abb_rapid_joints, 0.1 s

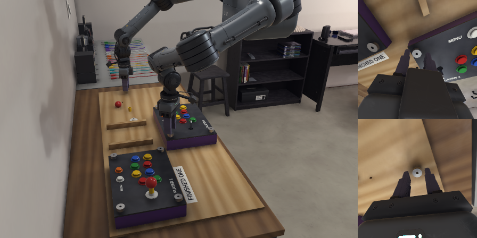R joints 75 52 -123 59 -46 12 -61, 477 -532 45, 0 0 -100, -24 -97 0, 36. L joints 72 24 -106 104 -71 -22 134, 363 91 103, 0 0 -100, -57 -82 0, 37. Torso joints 709. Base. Camera 597 1168 720, -22 -86 -46, -97 25 0
T_ROB_R: MoveAbsJ [74.9,52.1,-122.7,59.3,-46.0,12.4,-60.7], vmax, fine, tool0;
T_ROB_R: g_MoveTo 36.3;
T_ROB_L: MoveAbsJ [71.8,24.5,-106.1,104.2,-70.8,-21.8,133.6], vmax, fine, tool0;
T_ROB_L: g_MoveTo 36.6;
Set_torso [708.6];
Set_base [0.0,0.0,0.0];

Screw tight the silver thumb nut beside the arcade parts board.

T_ROB_R: MoveAbsJ [72.3,49.9,-122.9,55.7,-43.9,13.7,-62.1], vmax, fine, tool0;
T_ROB_R: g_MoveTo 18.3;
Set_base [-0.1,0.2,0.0];
